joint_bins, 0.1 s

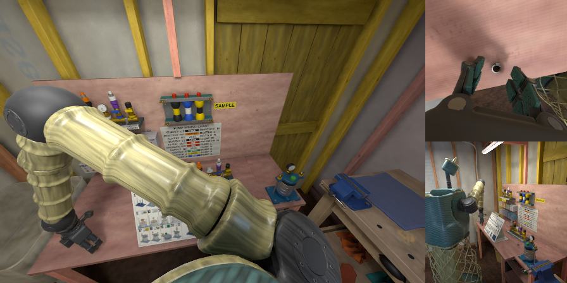R joints 117 -17 20 91 -23 -27 115, 709 104 54, -1 0 -100, -95 -32 1, 56. Torso joints 757. Base. Head -49 35. Camera 107 -67 822, 53 -62 -58, -76 -65 0

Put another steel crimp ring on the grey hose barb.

125 127 126 126 128 130 128 128 128 128 128 128 128 128
